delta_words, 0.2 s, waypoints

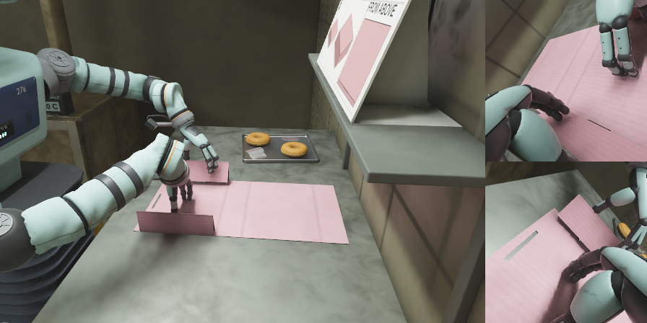R -148 463 726, 1 100 1, 16 -1 99, 67, tips 13 0 105, 18 80 105, 3 80 105. L -119 431 873, 1 100 0, -87 1 50, 68, tips 12 1 104, 18 -80 105, 4 -80 105. Base. Camera 1327, 0 43 90, 100 0 0

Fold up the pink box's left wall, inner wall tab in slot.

R down 9 tipnear 1 tipleft 1 open 4t501499500i500500500m499505501 L down 4 tipaway 2 ccw 3 tipleft 4 close 1t501500500i500501499m499501500 B501501499
